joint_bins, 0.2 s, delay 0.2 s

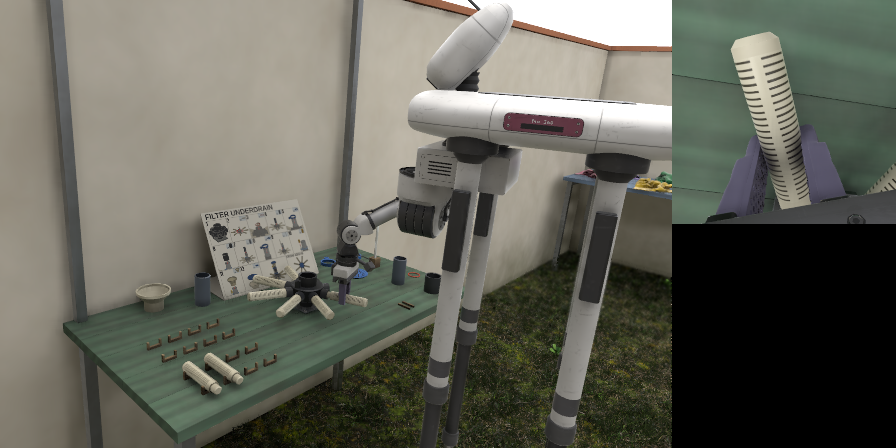R joints 93 97 -120 131 75 -63 35, 515 -182 56, 0 0 -100, -9 100 0, 26. Torso joints 666. Base. Camera -104 1204 744, 42 -87 -28, -89 -45 6

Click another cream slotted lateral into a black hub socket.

120 128 129 121 132 129 128 37 128 127 128 128
